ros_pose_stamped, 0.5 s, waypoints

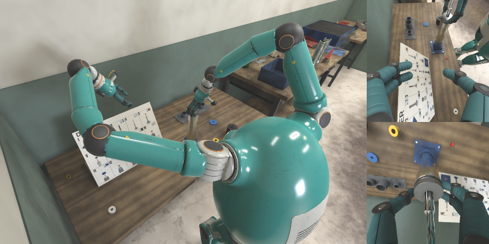R 426 58 304, 25 16 -96, -47 88 2, 49, tips 0 -33 145, 12 33 146, -12 33 146. L 495 368 409, 4 -64 -77, -100 -8 1, 57, tips 0 37 136, 12 -37 137, -12 -37 137. Base. Camera -243 507 921, 65 -38 -66, -47 -88 5
right_pose: {position: {x: 0.4257, y: 0.0576, z: 0.3038}, orientation: {x: -0.237, y: 0.960, z: 0.048, w: 0.141}}
right_gripper: {position: 0.0488}
right_thumb: {thumb_x: 0.0000, thumb_y: -0.0328, thumb_z: 0.1449}
right_index: {index_x: 0.0115, index_y: 0.0334, index_z: 0.1465}
right_middle: {middle_x: -0.0115, middle_y: 0.0328, middle_z: 0.1464}
left_pose: {position: {x: 0.4949, y: 0.3684, z: 0.4094}, orientation: {x: 0.690, y: -0.638, z: 0.249, w: 0.235}}
left_gripper: {position: 0.0572}
left_thumb: {thumb_x: 0.0000, thumb_y: 0.0374, thumb_z: 0.1357}
left_index: {index_x: 0.0115, index_y: -0.0370, index_z: 0.1369}
left_middle: {middle_x: -0.0115, middle_y: -0.0368, middle_z: 0.1370}
base: {forward: 0.0000, left: 0.0000, turn_left: 0.000}

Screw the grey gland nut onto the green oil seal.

right_pose: {position: {x: 0.4228, y: 0.0582, z: 0.3047}, orientation: {x: -0.022, y: 0.989, z: 0.011, w: 0.144}}
right_gripper: {position: 0.0340}
right_thumb: {thumb_x: 0.0000, thumb_y: -0.0088, thumb_z: 0.1379}
right_index: {index_x: 0.0115, index_y: 0.0117, index_z: 0.1408}
right_middle: {middle_x: -0.0115, middle_y: 0.0131, middle_z: 0.1415}
left_pose: {position: {x: 0.4948, y: 0.3681, z: 0.4096}, orientation: {x: 0.691, y: -0.638, z: 0.249, w: 0.234}}
left_gripper: {position: 0.0571}
left_thumb: {thumb_x: 0.0000, thumb_y: 0.0375, thumb_z: 0.1357}
left_index: {index_x: 0.0115, index_y: -0.0369, index_z: 0.1370}
left_middle: {middle_x: -0.0115, middle_y: -0.0367, middle_z: 0.1371}
